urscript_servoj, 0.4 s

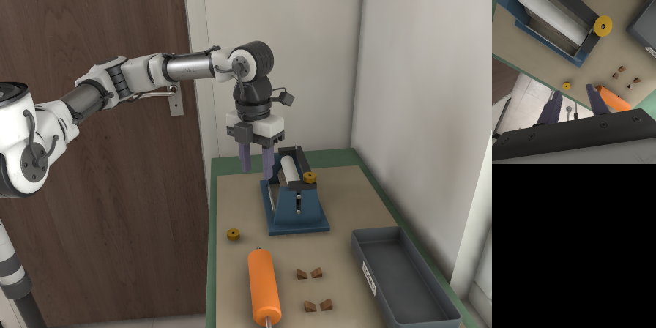R joints -67 92 78 117 -97 -99 96, 666 68 184, 1 0 -100, 56 -83 1, 46. Torso joints 639. Base. Camera 463 -614 583, 22 85 -48, 96 -28 -5
servoj([-1.1754, 1.6095, 1.3582, 2.0369, -1.6967, -1.7348, 1.6755])
rq_move(148)
set_torso([0.639])
set_base([0.000, 0.000, 0.0000])

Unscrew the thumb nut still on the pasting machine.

servoj([-0.9603, 1.6342, 1.3916, 1.6925, -1.6462, -1.7330, 2.3498])
set_torso([0.636])
set_base([0.000, 0.000, 0.0002])
